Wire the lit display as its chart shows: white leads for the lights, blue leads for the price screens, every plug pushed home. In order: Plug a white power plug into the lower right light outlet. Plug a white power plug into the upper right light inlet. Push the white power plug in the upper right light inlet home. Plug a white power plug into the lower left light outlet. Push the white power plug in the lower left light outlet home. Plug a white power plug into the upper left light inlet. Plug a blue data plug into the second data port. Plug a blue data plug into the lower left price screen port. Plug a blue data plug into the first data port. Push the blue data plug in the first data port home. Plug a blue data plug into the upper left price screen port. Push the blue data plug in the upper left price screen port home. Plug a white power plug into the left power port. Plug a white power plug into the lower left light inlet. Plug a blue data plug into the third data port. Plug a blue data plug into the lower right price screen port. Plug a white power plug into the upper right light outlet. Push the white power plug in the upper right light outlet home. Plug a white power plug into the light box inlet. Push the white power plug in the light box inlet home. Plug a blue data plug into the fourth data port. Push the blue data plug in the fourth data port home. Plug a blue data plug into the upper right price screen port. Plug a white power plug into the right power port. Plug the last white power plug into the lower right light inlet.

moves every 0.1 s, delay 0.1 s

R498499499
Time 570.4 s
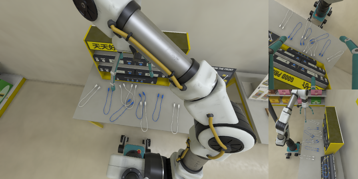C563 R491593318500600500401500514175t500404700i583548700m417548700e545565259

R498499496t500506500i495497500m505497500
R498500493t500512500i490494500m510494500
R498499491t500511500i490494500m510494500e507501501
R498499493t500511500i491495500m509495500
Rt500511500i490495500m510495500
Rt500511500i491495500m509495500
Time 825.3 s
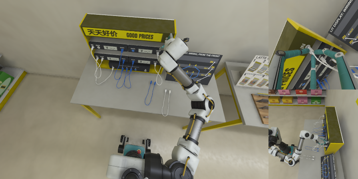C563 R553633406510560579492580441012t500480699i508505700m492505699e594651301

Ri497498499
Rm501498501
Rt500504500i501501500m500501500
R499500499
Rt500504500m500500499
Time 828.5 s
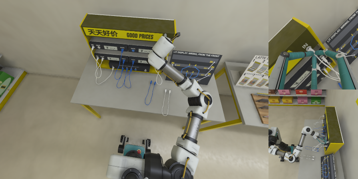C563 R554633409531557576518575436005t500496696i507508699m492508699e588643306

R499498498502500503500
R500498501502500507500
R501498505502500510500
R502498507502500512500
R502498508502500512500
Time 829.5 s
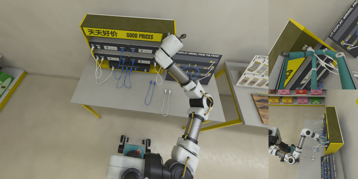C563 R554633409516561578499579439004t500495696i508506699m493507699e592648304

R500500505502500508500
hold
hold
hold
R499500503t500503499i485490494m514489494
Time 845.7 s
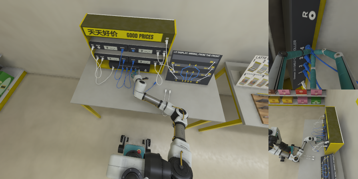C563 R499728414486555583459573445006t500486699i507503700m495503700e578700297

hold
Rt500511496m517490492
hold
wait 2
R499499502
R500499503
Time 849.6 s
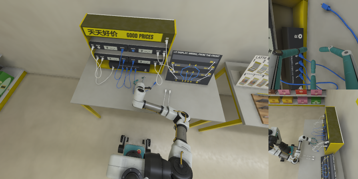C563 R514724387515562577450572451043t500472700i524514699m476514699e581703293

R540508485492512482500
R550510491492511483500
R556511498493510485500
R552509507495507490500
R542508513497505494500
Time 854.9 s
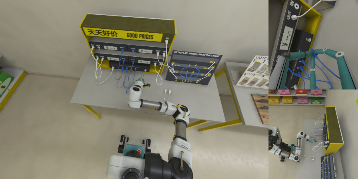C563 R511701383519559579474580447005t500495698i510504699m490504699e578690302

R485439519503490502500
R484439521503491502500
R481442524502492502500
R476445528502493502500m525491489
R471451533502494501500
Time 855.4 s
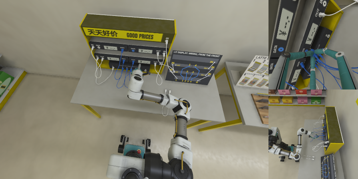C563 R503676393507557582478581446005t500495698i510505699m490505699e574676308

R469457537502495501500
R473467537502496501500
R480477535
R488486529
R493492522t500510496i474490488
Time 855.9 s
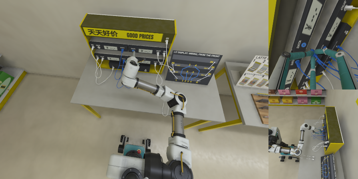C563 R493663409503555583480582446005t500495698i510505699m490505699e564665313

R497496513
hold
R499499501
hold
hold
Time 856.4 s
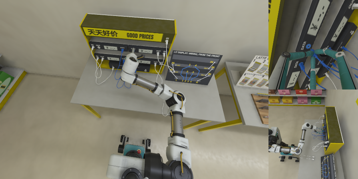C563 R493663412502555584480582447005t500495698i510505699m490505699e562664313

hold
Rt500509497i474491488m526491489
hold
R500499502501499500500
R501500505503499500500i474492489m525492490
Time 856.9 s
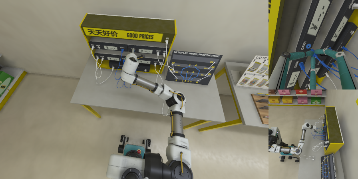C563 R493663412502555584480582447005t500495698i510505699m490505699e563665313

R501500507
R501500507
R500499506
R500498505i474491488m526492489
R500499504
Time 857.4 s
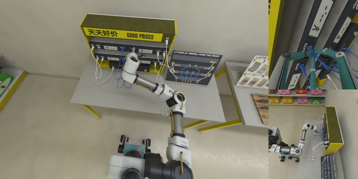C563 R494663416502553585480583449005t500495698i510505699m490505699e563665313

R500498503
R499499502
hold
hold
hold
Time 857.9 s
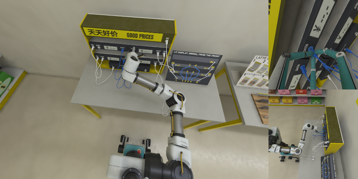C563 R494663417502553585480583449005t500496698i510505699m490506699e563665314

Rt500507498i473492488
R500499502t500514494i463486481m535486482
R500499504t500516493i462485479m537485480
R500499505500500497500i461484479m538485480
R499499506499500491500i463485480m537485481
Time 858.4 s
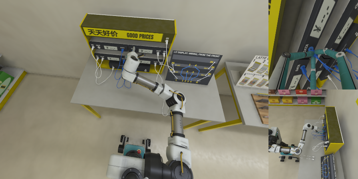C563 R494663417502553585481584448004t500497697i509506699m490506699e562664314

R499499507499500486500
R498499507498500483500t500514495i462486480
R498500507498500482500
R498500508498500482500
R499500507498500482500
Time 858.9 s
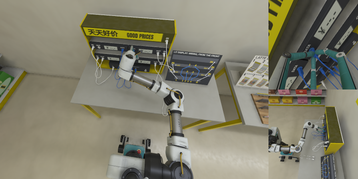C563 R494662419513553583500584446004t500499697i509507699m490507699e556658316

R499501506498500482500
R499501505498501484500t500511496i463483480m538485481
R499501505499501488500
R499501504499501492500
R500501504500500496500
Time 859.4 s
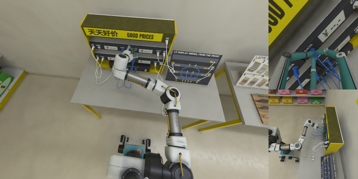C563 R494662420524552582517581444004t500499697i509507699m490507699e551653316

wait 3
Rt500510496i462483479m539486480
Rt500507497i472488487m528489487
R500500501t500502499i492496497m509497497
R500500499t500499500i501500500m499500500
R500500498t500499500i501500500m499500500
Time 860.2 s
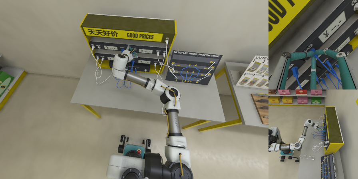C563 R493662420525552582518581444006t500498697i510508699m489507699e550653316

R500500495t500498500i501501500m499501500
R498499489t500498500i501501500m499501500
R498495481500501500500t500491501i505503500m496504500
R500484470499501502500t500481501i510505500m489507500
R506476461499503505500t500480501i512505500m488506500
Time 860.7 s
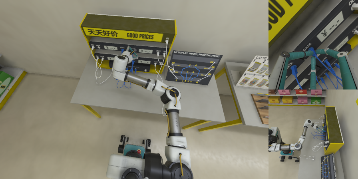C563 R493662415525552582518581444019t500489698i515510699m484510699e552653315

R520479456499503507500t500489501i507503500m494503500
R534489455498504507500i502501500m499500500
R547503459498504507500t500499501m501499500
R552514464498504507500
R549526466498504506500
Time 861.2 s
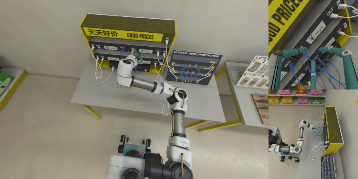C563 R505657398523555580508581442042t500473700i524514699m476514699e569657313

R542536467498503506500
R528547469498503505500
R517555470499503504500
R508559472499503504500
R504561472499502503500e516544481
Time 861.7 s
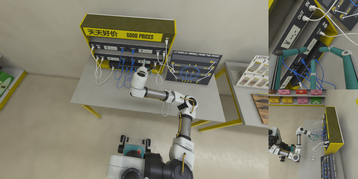C563 R519676385521558578498580441042t500472700i524514699m476514699e583673305

R504561472498502504500
R505561472498502504500
R512559472499502504500
R519556471499502504500
R528552471499502504500
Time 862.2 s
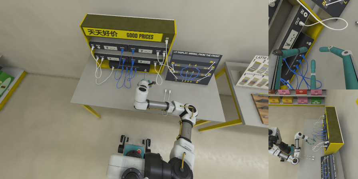C563 R523702373520561577492579440042t500472700i524514699m476514699e592690295

R535548471499502504500
R542543473499502503500
R548538475499502503500
R554529481
R559522487
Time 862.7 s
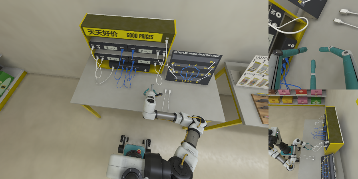C563 R539722362519563576486578439042t500472700i524514699m476514699e610697274

R563514493
R563510499
R555508506
R543507512
R529505514
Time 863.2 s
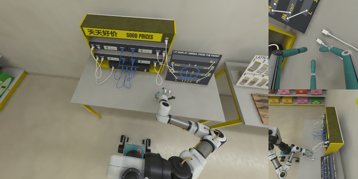C563 R564728361519563575485578439042t500472700i524514699m476514699e625689255

R519504513
R510502508
hold
hold
hold
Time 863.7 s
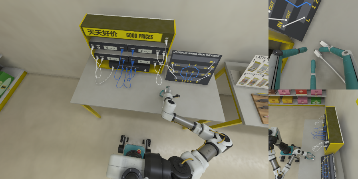C563 R571730366519563575485578439042t500472700i524514699m476514699e627687253

R498504499500501501500t500504500i498498500m503499500
R498510499500502501500t500506500i496497500m504498500
R498513499t500506500m504498500
R498511499t500506500i496498500m504498500
R498507499t500506500i496498500m504498500
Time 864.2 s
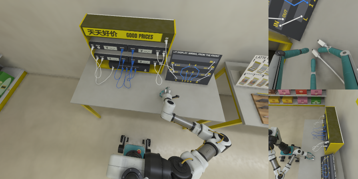C563 R571734365519563575484577439030t500480700i519511699m481511699e626689253

R499505499t500506500i496498500m504498500
R499503499t500506500i496498500m504498500
R499502499t500506500i496498500m504497500
R499502499t500506499i496498500m504498500
R499502500t500506499i496498500m504498500
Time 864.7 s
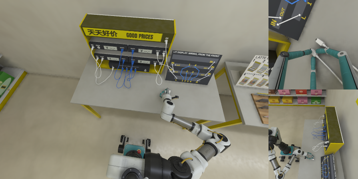C563 R571735365520563575484578439012t500491699i513507699m487507699e626690253

R499502500t500505500i496499500m504498500
Rt500501500i498500500m502500500
Rt500505497i493497497m507497497
R499502500500500500500t500509496i488494495m512494495
Ri489495496m511495496
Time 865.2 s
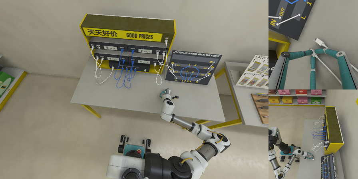C563 R571736366520563575484578439008t500492699i511505699m489505699e626690253

hold
hold
R499491499
R499483499
R499482499
R499488499
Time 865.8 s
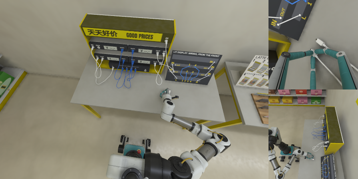C563 R571733365519563575483578439007t500494698i511505699m489505699e626689253

hold
R499497500
hold
Rt500506498i488495496m511495496
hold
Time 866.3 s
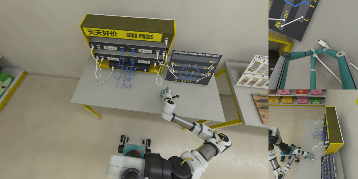C563 R571731365519563575484578439007t500494698i511505699m489505699e626689253

R498498498t500507497i486494494m514494494
R493496493500499498500t500513495i479490491m521490491
R484495487500499497500i478489490m522489490
R467494485500498494500
R451494487500497492500t500512495
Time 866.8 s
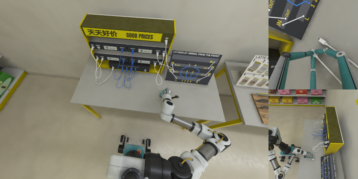C563 R566730363520562575487578439005t500496698i510505698m490505699e625690255

R439494493501496490500
R435495499501496489500m522490490e457522551
R435495506501497489500
R437495512501497489500
R439495520500496489500
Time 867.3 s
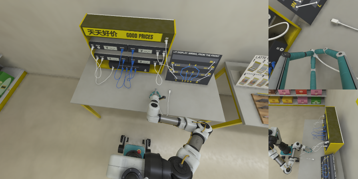C563 R541728363525558577502580439005t500496697i510505698m490505698e606699276

R443495526500496489500
R450495536500496489500t500511496i477490490
R458495544501496490500
R472495553501497492500
R484496558501497494500
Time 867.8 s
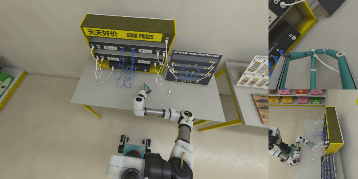C563 R522726379530554579517578440005t500496698i510505698m490505698e585698294

R495497561
R501497561500498498500
R503498554500499499500i477491490m523491490
R504499546
R503499534
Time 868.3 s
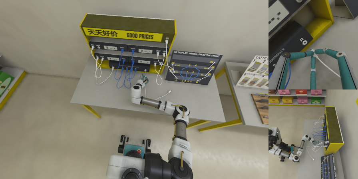C563 R522726403531553579521577440005t500496697i510506698m490506698e578693301

R502499524
R501498513
hold
hold
hold
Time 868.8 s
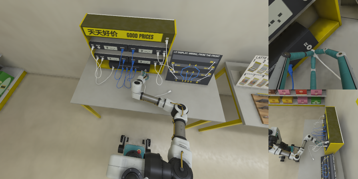C563 R523726410531553579521577440005t500496697i510506698m490506698e576691302

R499499499
Rt500510497i476491490m524491490
R499500501502499499500
R500501504503498499500
R500502506504498499500
R501501507
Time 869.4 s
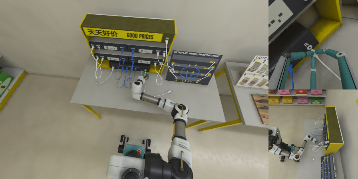C563 R523726411530551581523579442005t500496698i510506698m490506699e577692302

R500499507
R500498506
R499498505
R500498504i475492489m524491489
hold
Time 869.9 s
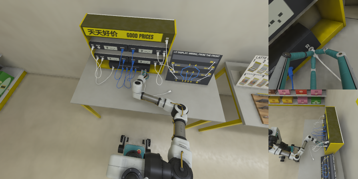C563 R523726413530549582523580444005t500497698i510506698m490506699e576691302

Rt500509496i476491490m524491490
hold
hold
R502498503501500505500t500514494i467484483m534485483
R503498505502500511500t500516493i465483481m536484481
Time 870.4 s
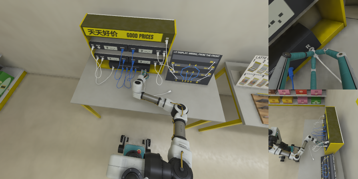C563 R523726414529549582523580444005t500498697i510507698m490507699e576691302

R505498507502500516500
R506498508503500518500m536484481
R506498508503500518500t500514494i466484483
R506498507503500518500m535484482
R506498506503500518500
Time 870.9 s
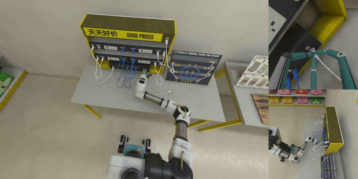C563 R524726416518552583504584446004t500499696i510508698m490507698e583694299

R506499506503500517500
R504500505502500514500
R502500503502500509500t500512495i465484482m535485482
R500500502501500505500
R500500502m537484481
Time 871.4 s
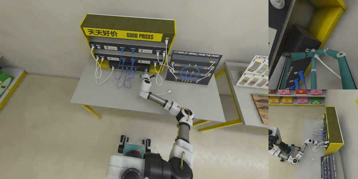C563 R524726416507553585487585449004t500499696i510507698m491507698e587697295

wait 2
R500500501t500506498i481493493m519492492
R500500500t500501500i500500501m500500501
R499500498t500499500i501500500m499500500
R499500496t500499500i501500500m499500500
R498499490t500498499i501501499m499501499
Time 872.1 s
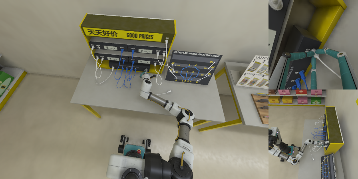C563 R524726416506552585486585449008t500497697i512507699m489508699e587697294

R497497483500500499500t500498499i501502499m499502499
R493494479499500493500t500486501i507505500m492505500
R489491477498500487500t500479503i513507501m487506501
R485488477496501481500t500483502i510505501m490504501
R484487477495501479500i504502501m496501501
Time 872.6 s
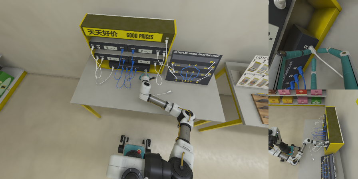C563 R522724409511553584494585448037t500478699i522514699m478514699e586696295

R486489480496501481500t500497500i500499500
R490492485497501486500t500499501i499499500
R494495491498501492500t500499501
R497497496499500496500
hold
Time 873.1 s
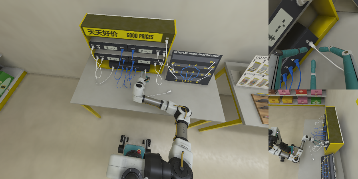C563 R519721402523553581511582444042t500473700i524514699m476514700e581693299

hold
hold
B496501500
B485505500
B470509500
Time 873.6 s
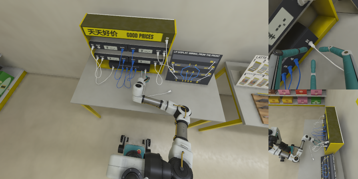C563 R519722401523553581512581443042t500473700i524514699m476514700e580693298

B458513500
B450515500
R498499499 B449516500
B453514500
B464511500
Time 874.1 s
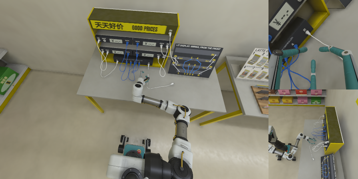C563 R519721402524553582512582444042t500473700i524514699m476514700e581693300

B479506500
hold
hold
hold
hold
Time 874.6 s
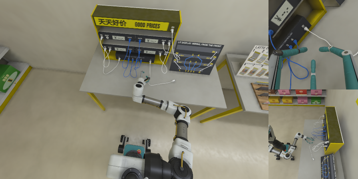C563 R520721402523553581512582443042t500473700i524514699m476514700e582693299

hold
hold
hold
hold
hold
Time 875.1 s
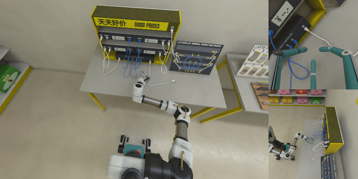C563 R519721402523553581512582443042t500473700i524514699m476514700e581693299

hold
R509500495500502500500
R521501490500505501500
R537502484501508502500
R547503480501511503500
R553504477501512503500
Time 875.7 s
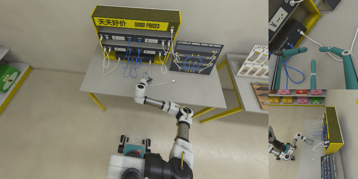C563 R530722397528553580506582443042t500473700i524514699m476514700e588694295

R555504477501513503500
R556503477501514503500
R555504479500515503500
R552503483500517504500
R547503489501519505500
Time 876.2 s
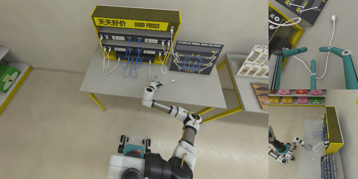C563 R554724388541554573490583445042t500473700i524514699m476514700e599696286

R540503495501520505500
R534503500501521505500
R530502503501521505500
R529501505501522505500
R529501505501522505500
